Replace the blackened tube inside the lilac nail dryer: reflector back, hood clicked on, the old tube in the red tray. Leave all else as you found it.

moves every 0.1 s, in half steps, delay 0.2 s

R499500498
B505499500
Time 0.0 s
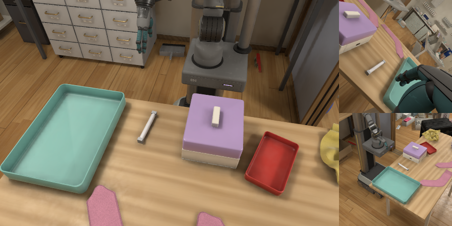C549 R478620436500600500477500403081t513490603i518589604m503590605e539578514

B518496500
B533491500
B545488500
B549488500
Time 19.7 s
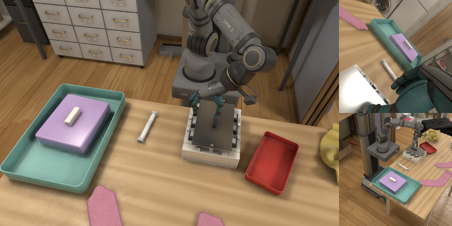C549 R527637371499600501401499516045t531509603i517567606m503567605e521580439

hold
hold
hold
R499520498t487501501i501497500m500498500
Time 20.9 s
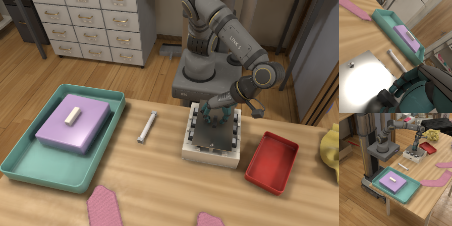C549 R533647370500600500402499521026t513520604i518557605m504560605e520583433

Rt499491502
Rt500495501
Rt500505500i500495500m500496500
Ri500495500
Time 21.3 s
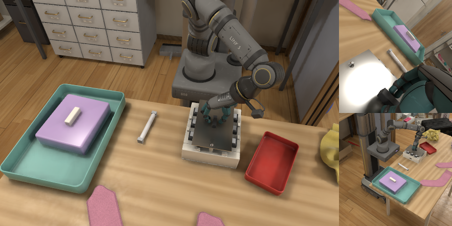C549 R533647370500600500402500521025t512521604i518558605m504558605e520583433

Ri500494500m500496500
Rt500505500i500494500m500496500
Rt500504500i500495500m500496500
Rt500504500i500494500m500496500
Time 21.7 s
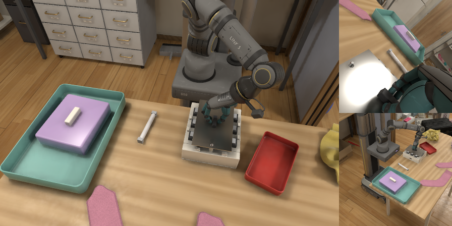C549 R533647370500600500402500521015t513526604i518553606m504554605e520583433

Rt500499500i500499500m500495500
Rt500499500m500495500
Rt500503499i500496499m500501500
Rt501510497i500493498m500500499
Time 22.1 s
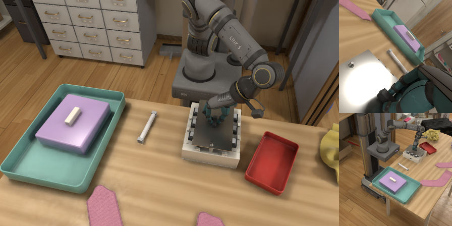C549 R533647370500600500402500521010t513527605i518550606m504550605e520583433

Rt501514496i500490497m500499499
Rt501516495i499489496m500496498
hold
Rt501514495
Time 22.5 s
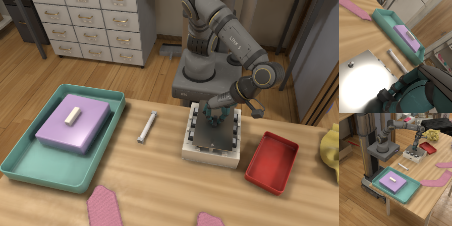C549 R533647370500600500402500521008t513529604i518548606m503550605e520583433

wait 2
R498488501
R498478501
R497466500
R499462498
R499470498
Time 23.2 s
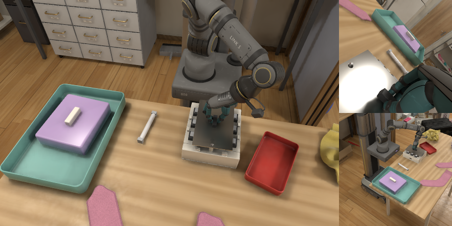C549 R533646370500600500402500521007t513529604i518548606m503550605e520583433

R500482500
hold
hold
hold
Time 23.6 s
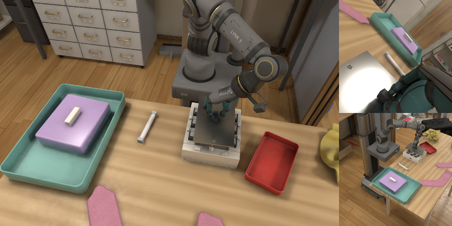C549 R533641370500600500402500521007t512529604i518548606m503550605e521582434

R484490487500490500500
R466482472500480500500
R445478453499468498500
R432482440499460498500
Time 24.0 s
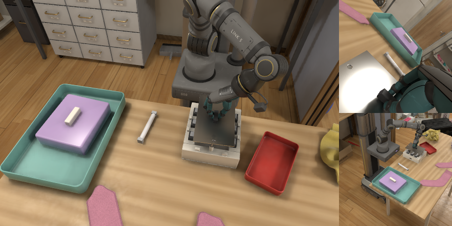C549 R533641370500600500402500520007t512529604i518548606m503550605e521582435

R424488433500454500500e470506502
R422492430500452500500
R419496430500450500500
R419498430498450501500
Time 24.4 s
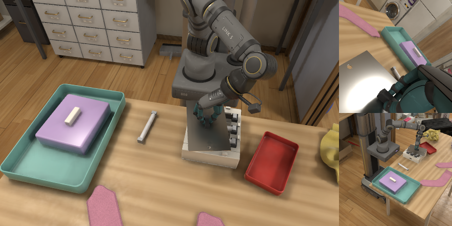C549 R524638362500600500400500502007t512529604i518548606m503550605e518582435

R419500430498450501500
R419498430498450501500
R418498428497450500500
R418500428497450500500e454528486
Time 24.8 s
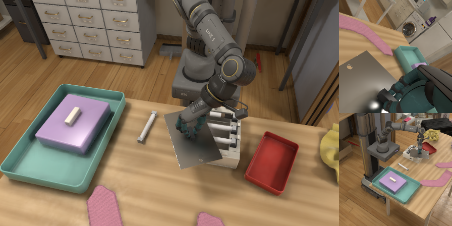C549 R512638351500600501403500475007t512529604i518548606m503550605e513584434

R418510428497450500500e450536481
R422524430498450501500
R425552435500454500500
R434578441498458501500
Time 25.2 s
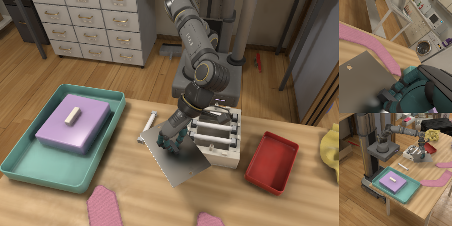C549 R499638339500600501413501450007t512529604i518548606m503550605e506588432

R449604455497470500500
R467616470497480500500t503513496i499488496
R482606485e474536484
R494588495500494500500
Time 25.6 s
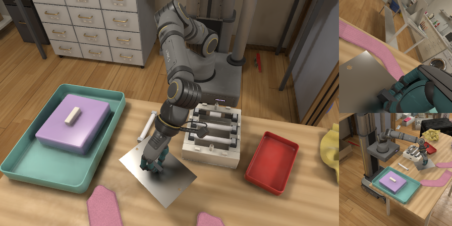C549 R488648330500600501427500431007t512529604i518548606m503550605e500596428

R497564500
R500546500
R500526500
R500514500
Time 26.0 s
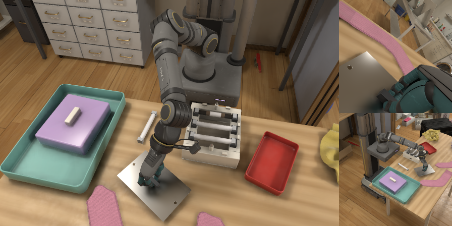C549 R486663328500600501431500428008t513529605i517548606m503549605e496601425

hold
hold
hold
Rt501507498i500494498m500499500
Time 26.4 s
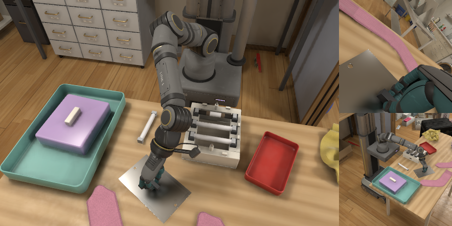C549 R486667328500600500431500428009t513528605i517548606m503550605e496602425

Rt500499500i500499500m500500501
Ri500501500m500501500
Rt500499500i500502500m500502500
Rt500498500i500502500m500503500
Rt500497500i500503500m500503500
Rt500494500i500508499m500506500
Rt500496500i500507499m500504500
Rt500498500i500504499
hold
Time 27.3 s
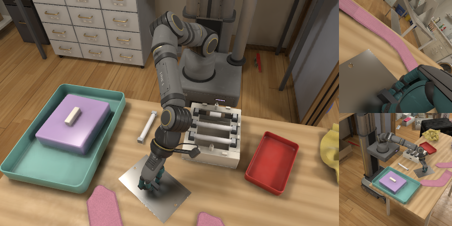C549 R486667328500600501431500428017t512524605i517553606m503554605e496602425

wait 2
R500474500t500499500i501502500m500502500
R501446502
R506408508499498498500
R514386517499494498500e509462530
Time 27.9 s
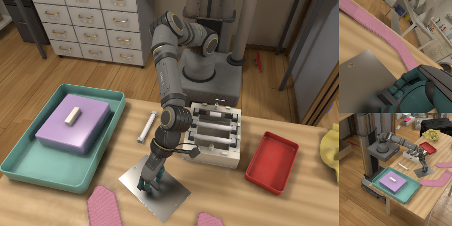C549 R486667328500600501431500428023t512522605i517557605m503557605e496602425

R535380536502488499500e509450548
R554392557503482498500
R574418578505476497500
R587446593505474497500
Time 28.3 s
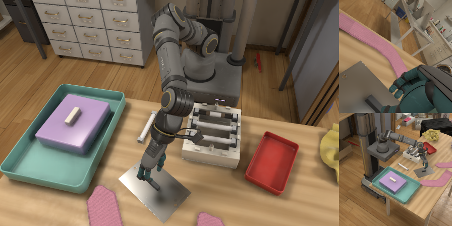C549 R488651330500600500432500426025t512521605i518559605m503558605e498596429

R595470602505470497500e529436597
R600488606507470495500e534442598
R603498609508468497500e535452595
R603504609508468497500e528464593
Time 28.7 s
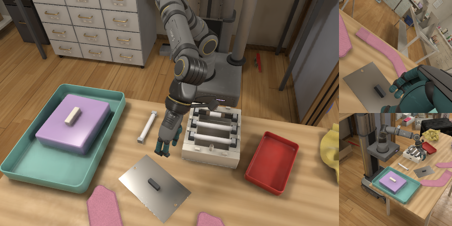C549 R499640341501600501441502419025t512521605i518559605m503558605e501585443

R603506609508468497500e509480586
R600506608509468496500e483498577
R599502607508468497500
R594500603508470497500
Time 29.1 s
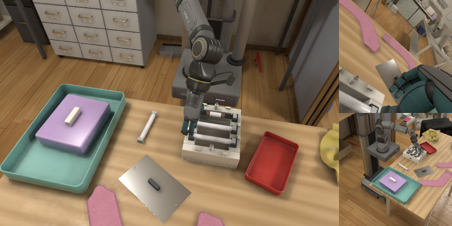C549 R517640360502600505458505409025t512521605i518559605m503558605e505579458

R582498589506474498500
R564498570506480498500
R541498545504486499500
hold
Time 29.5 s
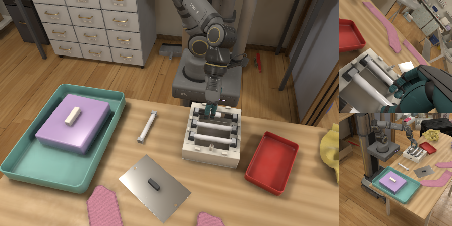C549 R532640376502600509473509404025t512521605i518559605m503558605e500580468

hold
hold
R500500500
hold
